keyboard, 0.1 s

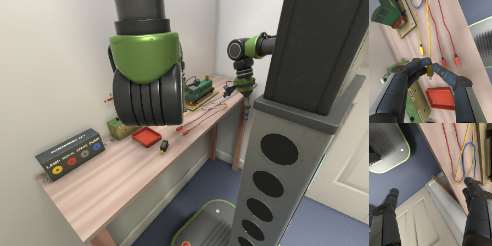R 209 380 702, -7 94 32, -39 -32 86, 126, tips 0 -75 146, 12 74 147, -12 74 147. L -34 354 656, -1 88 47, 31 45 -84, 3, tips 0 11 145, 12 -7 146, -12 -12 148. Base. Camera 464, -3 55 83, 100 5 0

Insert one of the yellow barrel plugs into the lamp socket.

L> a9 f3 s5 k1 e3 j2 x3
